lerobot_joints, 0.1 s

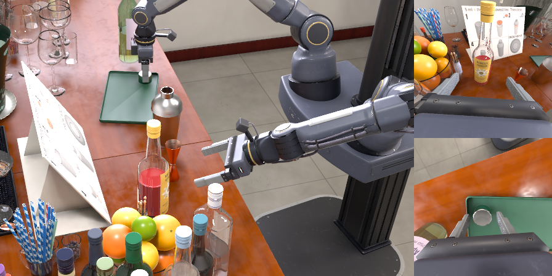R joints 17 48 -32 74 9 50 -22, 478 -509 36, 0 0 -100, 35 94 0, 62. L joints 42 41 47 106 18 -2 -78, 605 156 196, 71 -50 -49, -57 -82 0, 110. Torso joints 483. Base. Camera 1232 1271 1294, -39 -68 -62, -89 45 6
{"right_j1.pos": 16.9, "right_j2.pos": 48.1, "right_j3.pos": -31.9, "right_j4.pos": 74.4, "right_j5.pos": 9.2, "right_j6.pos": 49.8, "right_j7.pos": -21.7, "right_grip.pos": 56, "left_j1.pos": 42.1, "left_j2.pos": 41.3, "left_j3.pos": 47.1, "left_j4.pos": 106.4, "left_j5.pos": 18.1, "left_j6.pos": -1.5, "left_j7.pos": -77.7, "left_grip.pos": 100, "t1.pos": 483.1, "forward.pos": 0.0, "left.pos": 0.0, "turn_left.pos": 0.0}

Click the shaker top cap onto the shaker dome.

{"right_j1.pos": 17.4, "right_j2.pos": 49.1, "right_j3.pos": -31.6, "right_j4.pos": 74.0, "right_j5.pos": 9.5, "right_j6.pos": 49.2, "right_j7.pos": -21.8, "right_grip.pos": 20, "left_j1.pos": 42.1, "left_j2.pos": 41.3, "left_j3.pos": 47.1, "left_j4.pos": 106.3, "left_j5.pos": 18.1, "left_j6.pos": -1.5, "left_j7.pos": -77.8, "left_grip.pos": 100, "t1.pos": 483.1, "forward.pos": 0.0, "left.pos": 0.0, "turn_left.pos": 0.0}
